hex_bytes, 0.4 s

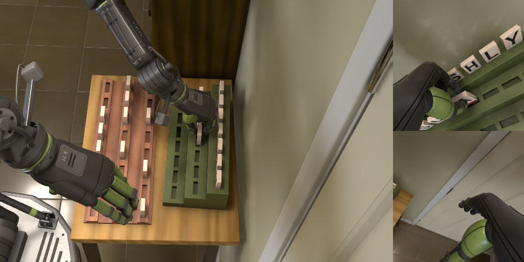R -115 746 369, 0 100 0, 99 0 -13, 96, tips 15 -12 123, 21 106 124, 4 106 125, -13 107 122, -28 104 102. L 75 1132 747, 4 100 -1, -100 4 0, 0, tips 15 -36 124, 17 -56 125, 6 -45 63, -10 -42 56, -22 -42 51. Base. Camera 1235, 5 83 55, 100 -6 0

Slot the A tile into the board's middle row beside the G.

80080080080080080000080080080080080080080080080080080080080080080080880A804800800800FFF800800800800800800800800800800800800800800800800800800
